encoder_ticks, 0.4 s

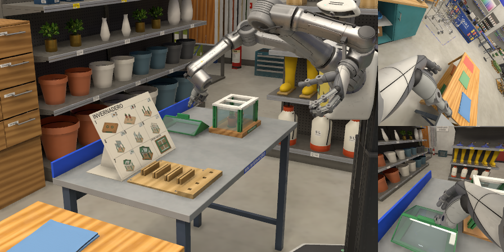R joints 91 55 -113 76 -112 82 -7, 698 -446 146, 48 -24 -85, -44 -90 0, 24, tips 15 31 134, 25 71 135, 7 71 135, -11 43 70. L joints 119 36 78 143 -74 -102 -17, 283 545 467, 93 3 -36, 19 -88 43, 104, tips 9 10 133, 25 -112 135, 6 -113 135, -11 -113 131. Torso joints 751. Base. Camera 545 2024 865, 6 -94 -32, -100 -7 -1
3078,2678,759,2916,773,2983,1967,24,15,31,134,25,71,135,7,71,135,-11,43,70,3406,2456,2935,3670,1203,888,1856,104,9,10,133,25,-112,135,6,-113,135,-11,-113,131,751,0,0,2048

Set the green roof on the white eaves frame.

3050,2648,758,2879,742,2956,1993,28,15,28,134,25,73,135,7,73,135,-11,43,72,3406,2457,2934,3670,1202,887,1855,104,9,10,133,25,-112,135,6,-113,135,-11,-113,131,751,0,0,2048
